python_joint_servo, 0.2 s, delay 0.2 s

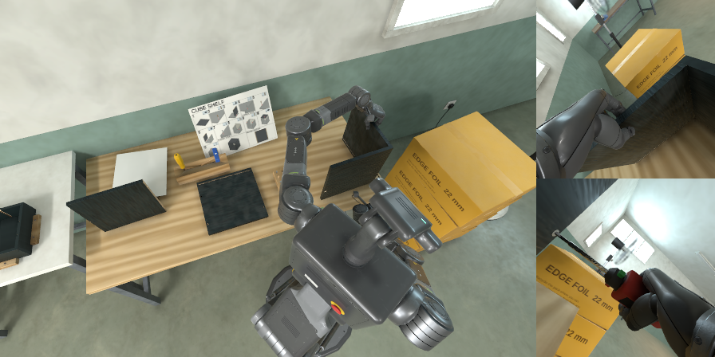R joints 44 -12 -96 43 -40 -92 114, 551 23 825, 73 -36 -57, 55 -18 82, 0, tips 16 38 119, 20 51 122, 5 44 119, -12 47 120, -28 63 109. L joints 80 44 -73 58 92 -58 -22, 643 321 1025, 2 -1 -100, -85 53 -2, 8, tips 16 -33 124, 21 -57 126, 6 -55 126, -13 -52 121, -29 -51 109. Torso joints 357. Base. Camera -295 1 2033, 34 38 -86, 73 -69 -2
right.servo_j([0.759, -0.204, -1.669, 0.754, -0.692, -1.598, 1.994])
right.gripper.move(0.000)
right.move_thumb(0.016, 0.038, 0.119)
right.move_index(0.020, 0.051, 0.122)
right.move_middle(0.005, 0.044, 0.119)
right.move_ring(-0.012, 0.047, 0.120)
right.move_little(-0.028, 0.063, 0.109)
left.servo_j([1.401, 0.767, -1.277, 1.018, 1.608, -1.019, -0.392])
left.gripper.move(0.008)
left.move_thumb(0.016, -0.033, 0.124)
left.move_index(0.021, -0.057, 0.126)
left.move_middle(0.006, -0.055, 0.126)
left.move_ring(-0.013, -0.052, 0.121)
left.move_little(-0.029, -0.051, 0.109)
torso.move(0.357)
base.move(0.000, 0.000, 0.000)

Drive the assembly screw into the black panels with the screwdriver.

right.servo_j([0.734, -0.233, -1.648, 0.686, -0.767, -1.601, 2.029])
right.move_thumb(0.020, 0.067, 0.104)
right.move_index(0.019, 0.033, 0.114)
right.move_middle(0.005, 0.043, 0.119)
right.move_ring(-0.012, 0.046, 0.120)
right.move_little(-0.027, 0.061, 0.108)
left.servo_j([1.410, 0.751, -1.291, 0.996, 1.601, -1.056, -0.387])
left.gripper.move(0.000)
left.move_thumb(0.021, -0.078, 0.097)
left.move_index(0.019, -0.030, 0.112)
left.move_middle(0.005, -0.040, 0.118)
left.move_ring(-0.012, -0.047, 0.119)
left.move_little(-0.027, -0.051, 0.109)
torso.move(0.358)
